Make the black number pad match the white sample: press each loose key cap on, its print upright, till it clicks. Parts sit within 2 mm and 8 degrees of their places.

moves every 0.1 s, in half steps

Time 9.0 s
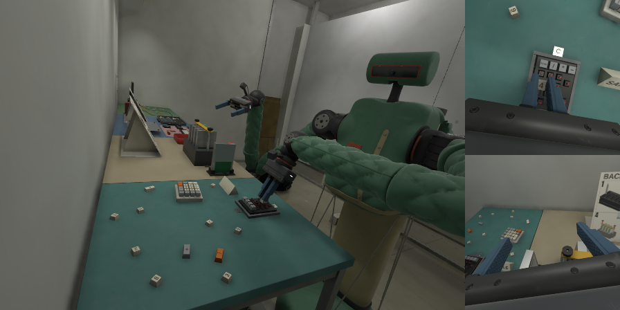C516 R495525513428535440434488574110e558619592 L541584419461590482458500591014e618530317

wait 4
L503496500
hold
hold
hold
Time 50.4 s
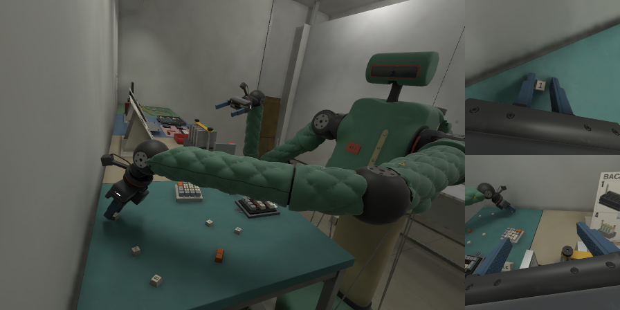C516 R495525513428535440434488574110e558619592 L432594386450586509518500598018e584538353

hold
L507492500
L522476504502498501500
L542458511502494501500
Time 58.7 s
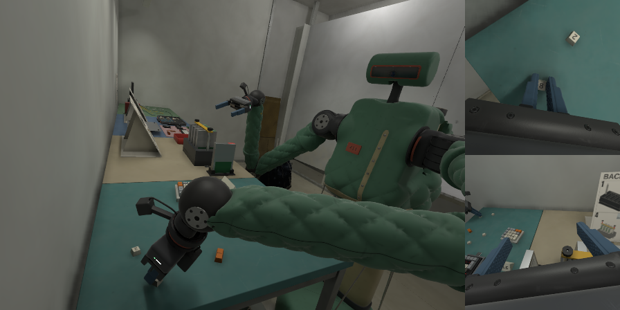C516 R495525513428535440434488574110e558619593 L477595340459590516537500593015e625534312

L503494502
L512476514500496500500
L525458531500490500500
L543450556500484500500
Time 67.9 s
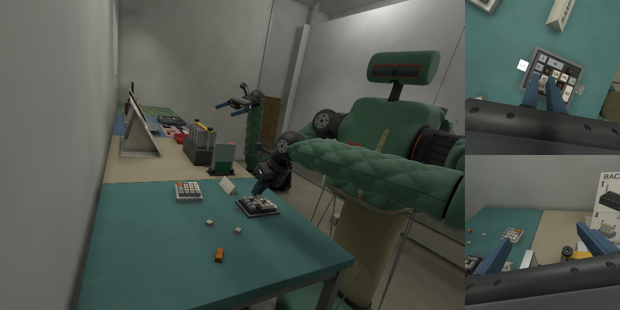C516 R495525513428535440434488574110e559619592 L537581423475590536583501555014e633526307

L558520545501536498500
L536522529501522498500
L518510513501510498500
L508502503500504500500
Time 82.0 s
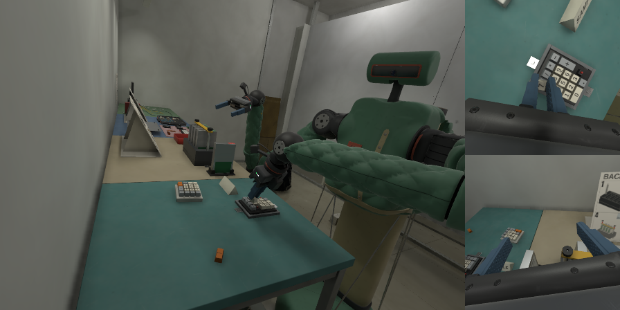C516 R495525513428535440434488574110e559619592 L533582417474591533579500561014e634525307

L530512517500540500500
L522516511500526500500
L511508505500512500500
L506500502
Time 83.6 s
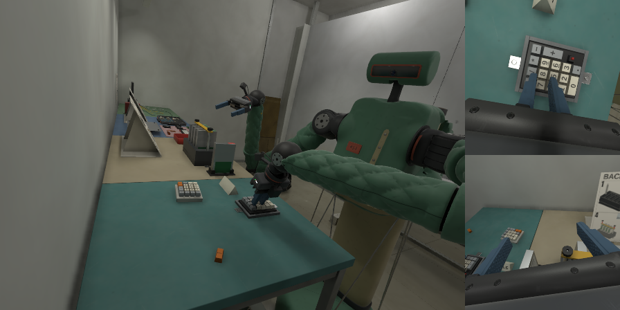C516 R495525513428535440434488574110e559619592 L538589420482591538590500543020e634529307

hold
hold
L503492500
L503490500500500500479
L503492500
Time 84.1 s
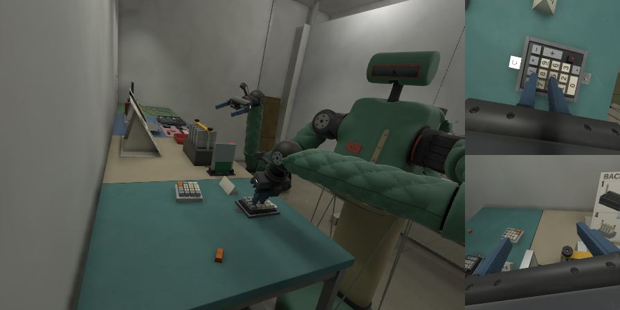C516 R495525513428535440434488574110e559619592 L538588420482591538590500543008e634529307

L503494500
hold
hold
L503502500
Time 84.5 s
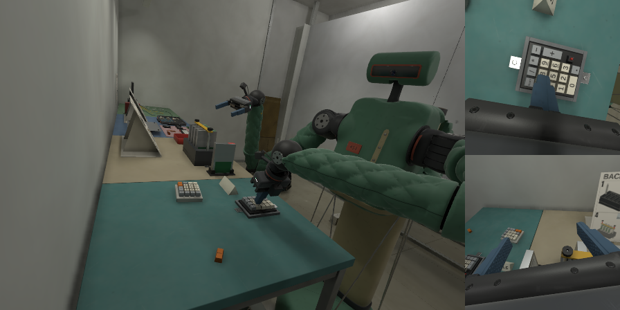C516 R495525513428535440434488574110e559619592 L538588420482591538590500543000e634529307

L503508500
L503510500
L502510501
L502512501
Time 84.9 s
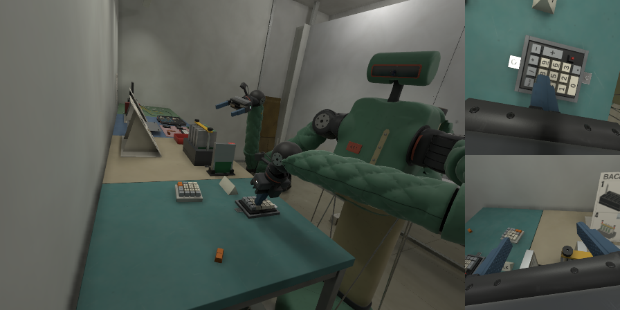C516 R496525513428535440434488574110e559619592 L538589420482591538590500543000e634530307

hold
hold
L495490486500504500500
L485472469500508500526
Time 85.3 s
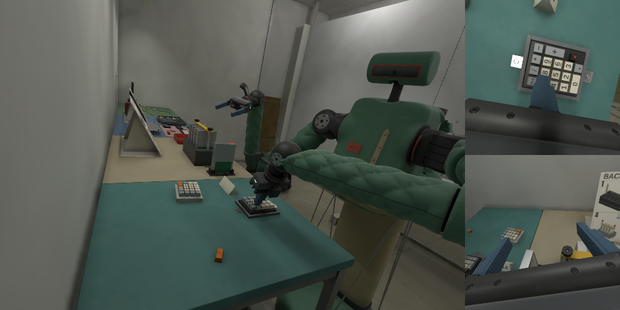C516 R495525513428535440434488574110e559619592 L537588418483591538591500541000e634530307

L474462441497514500500
L467462416497520500500
L462472403497524500500e508490496
L456482398496524499500
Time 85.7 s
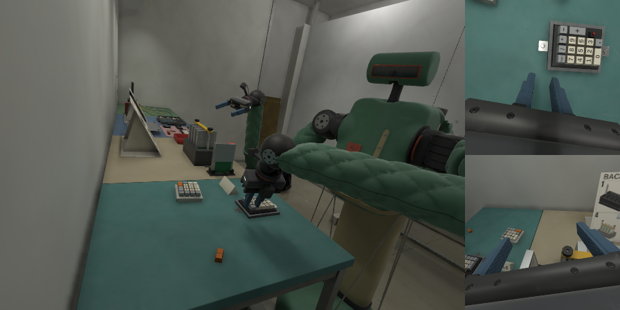C516 R496525513428535441434488574110e558619592 L528581399489592538597500526026e637527305

L454490394496524499500
L452496393496526499500
L455502395496526499500
L454506394497524500500
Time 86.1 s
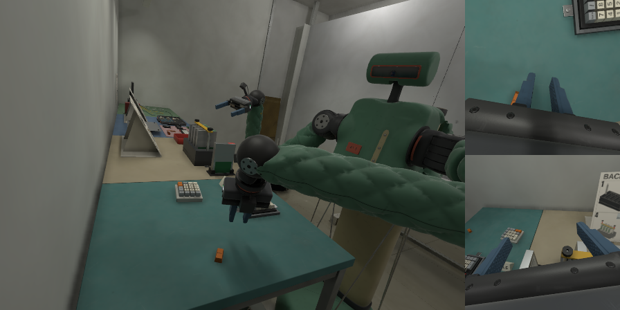C516 R495525513428535440434488574110e558619592 L518581375498593537600500507026e636527306

L458512405497522500500e468508516
L464518421497520500500e467508518
L473522445496516502500
L484524471496510502500
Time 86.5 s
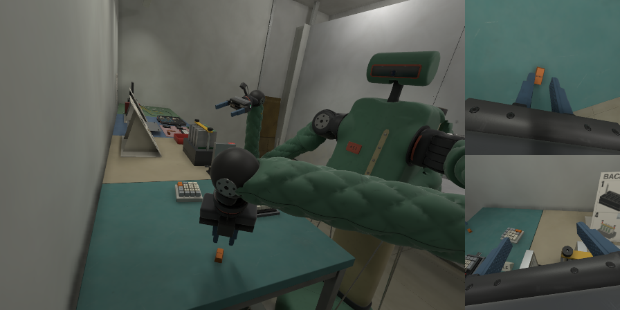C516 R495525513428535440434488574110e559619592 L510586360502593536600500493026e632529308

L495514489
L501502498
hold
L503498500500500500500
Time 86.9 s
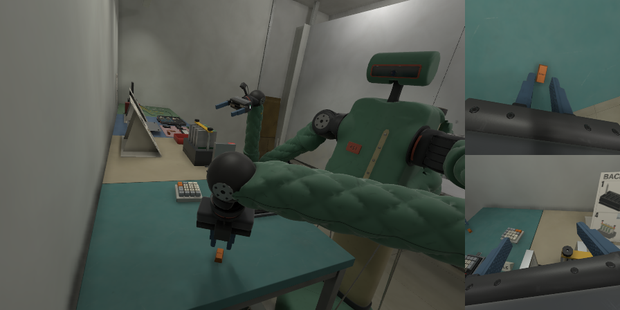C516 R496525513428535440434488574110e559619592 L510587360503593535600500492026e631530309

L502500501
L503510510
L504520515
L505524516
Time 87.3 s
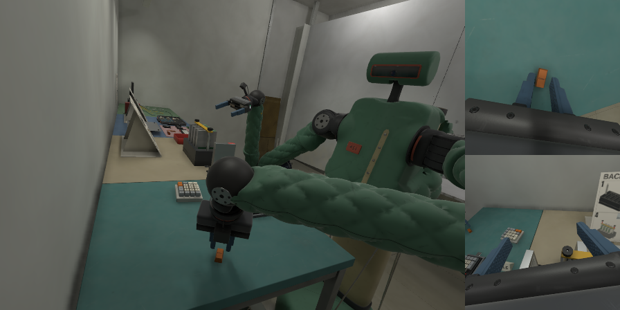C516 R495525513428535440434488574110e559619592 L510591362503593536600500492026e631531309

L505520514
L504516508
L502512504
L503506502
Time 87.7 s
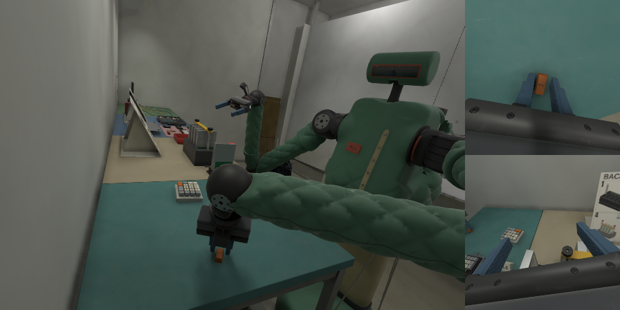C516 R495525513428535440434488574110e559619592 L510595364503593536600500492026e630533309

L503502500500502500485
hold
L503496500500500500500
hold
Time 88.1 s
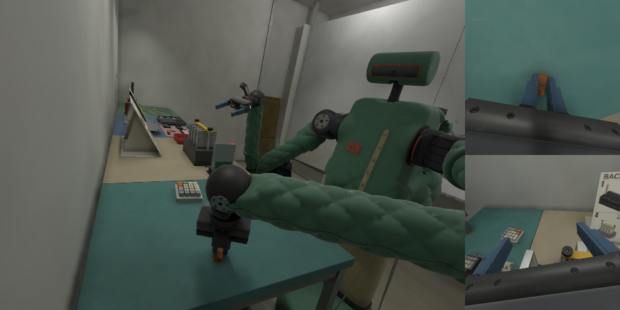C516 R495525513428535440434488574110e559619592 L510595364503593536600500491015e630534309

L504494501500498500500
L509478512500490500500
L513462527500478500500
L520458544500464500500
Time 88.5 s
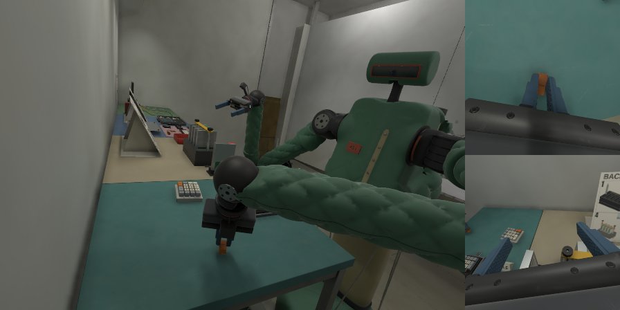C516 R495525513428535440434488574110e559619592 L512590368499594535600500504015e632532308

L526462559500452500500e521478488
L529468566502446501500
L530476567502444501500
L531480570500442500500
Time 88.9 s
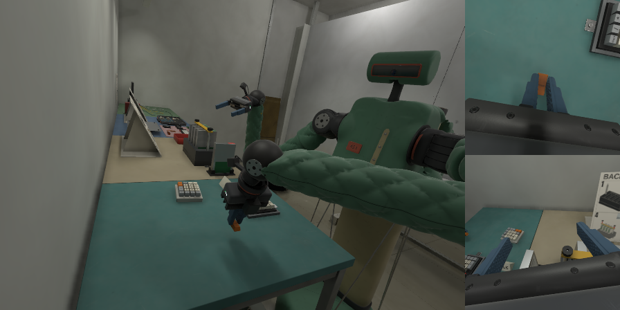C516 R496525513428535440434488574110e559619592 L517584383484594532590500544015e637526305

L530482567500444500500
L531486570502442501500
L530486567502442501500e484480508
L531488565501442498500e476474512
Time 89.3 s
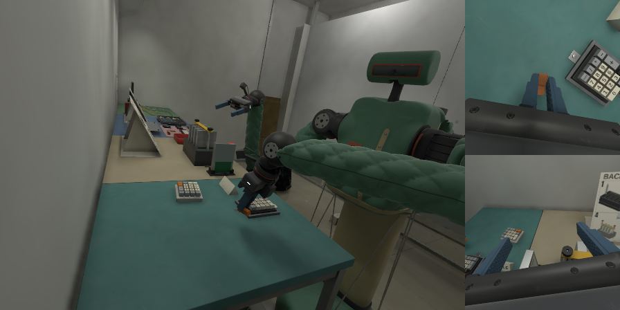C516 R495525513428535440434488574110e559619592 L524581398472593522563500578015e637521305

L533492566501442498500e467478518
L533494566500444500500e459492522
Re502498497 L533492566500442500500e453492527
L536496566500442500500e446490533
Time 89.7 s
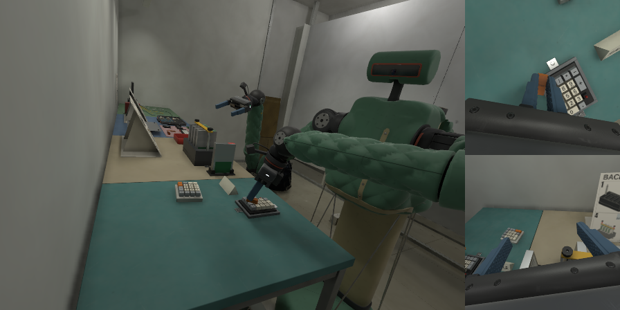C516 R496525513428535440434488574110e559619592 L530581412466594508524500597015e630516309

Re494504498 L536500566500442500500
L531496565500442500500
L533500564500444500500
L535510560500448500500
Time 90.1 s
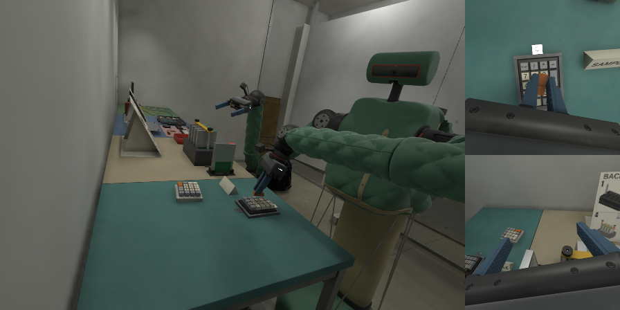C516 R495525513428535440434488574110e559619592 L537581427465593493481500598015e616515318

L529510551500454500500
L523516537501466498500
L517516525500476500500
L511508513500488500500
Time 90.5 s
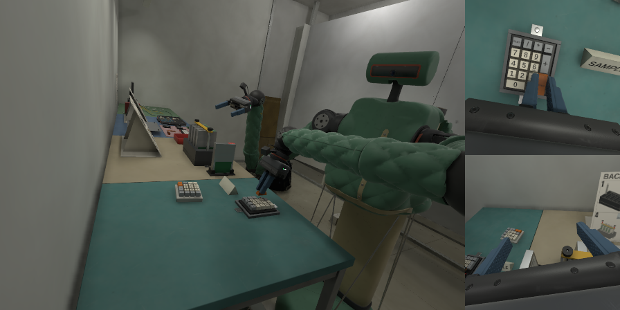C516 R495525513428535440434488574110e558619592 L541585435468593485458500591015e606518326

L505502504
hold
hold
L501506498
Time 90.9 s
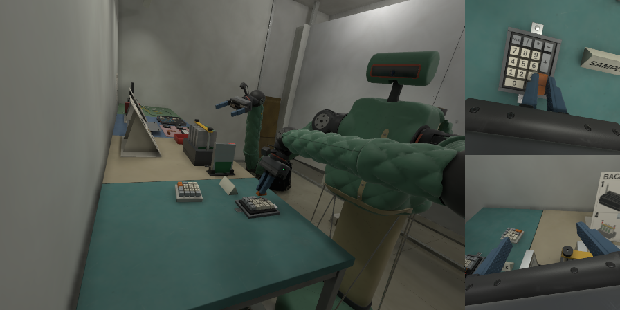C516 R495525513428535440434488574110e558619592 L541585435468594485458500591015e605518327

L500514500
L502516501
L503510500
L503504500
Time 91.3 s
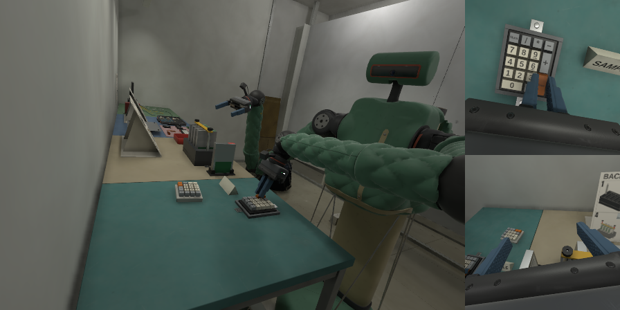C516 R495525513428535440434488574110e558619592 L541589435468594485458500591015e605520327

L503502500500500500510
L503500500500500500506
hold
hold
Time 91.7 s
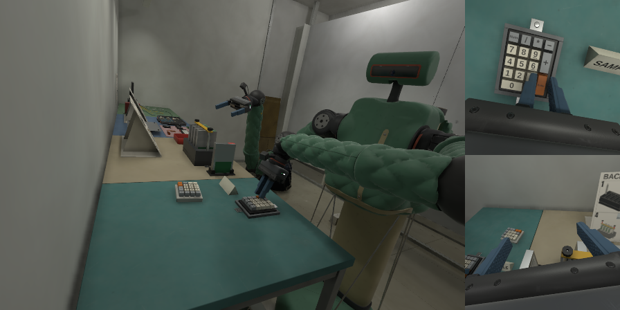C516 R495525513428535440434488574110e558619592 L541589435468594485458500591020e605521327

L503496500
L501492498
L501488498500500503479
L503490500
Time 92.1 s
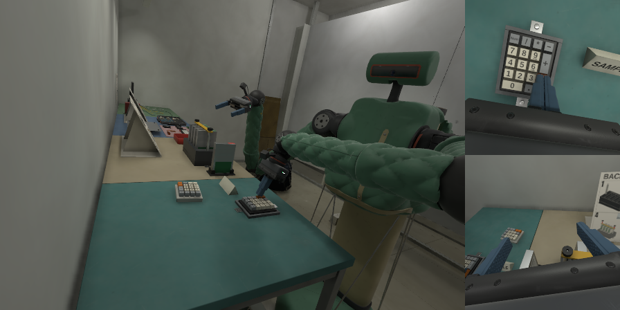C516 R495525513428535440434488574110e558619592 L541588435467593485458500591000e605520327

L503496500500500500500
L503498500
hold
L503502500
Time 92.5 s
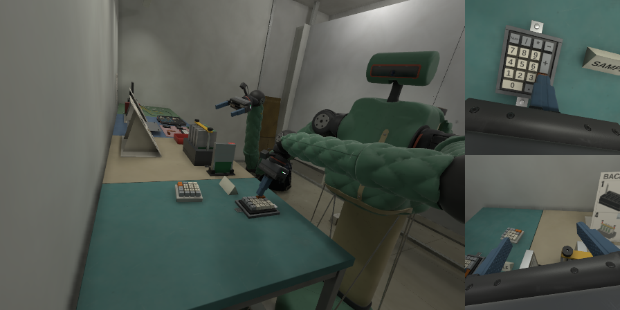C516 R495525513428535440434488574110e558619592 L541588435468593485458500591000e605520327

L503506500
L501510498
L501512498
hold
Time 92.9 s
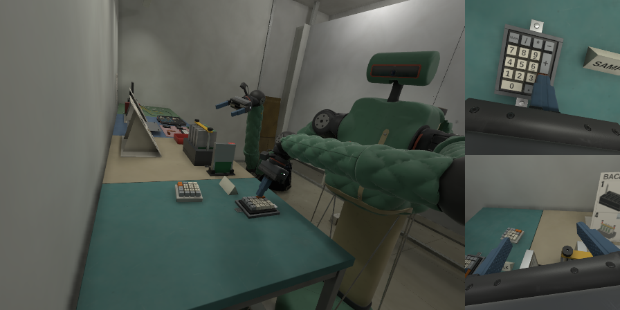C516 R496525513428535440434488574110e559619592 L541589435467593485458500591000e605521327

hold
L504486498500506500500
L510460497500514500540e512474491
L520436497499530502540e527456477
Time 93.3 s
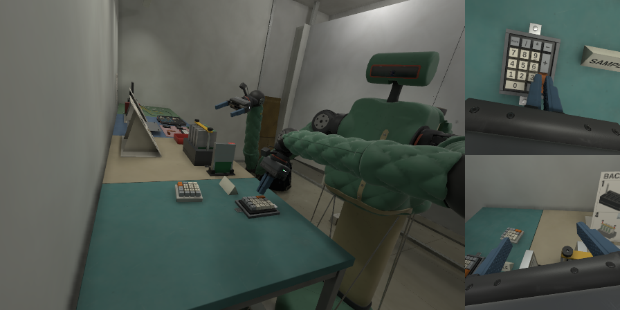C516 R495525513428535440434488574110e558619592 L542584434466593488466500594017e606519326

L530430497499546504540e542462466
L532438496499554504540e549468464
L534448495499554504540
L535454493501554506540
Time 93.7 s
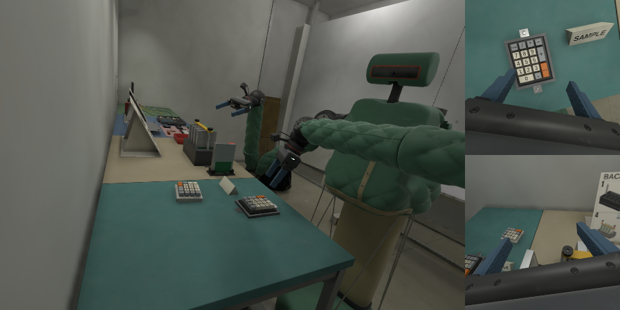C516 R496525513428535440434488574110e558619592 L549571433461592502505500600096e617510318

L535454493501554506524
L538456493502550504500
L536458494502542504500e552490469
L532462494502530501500
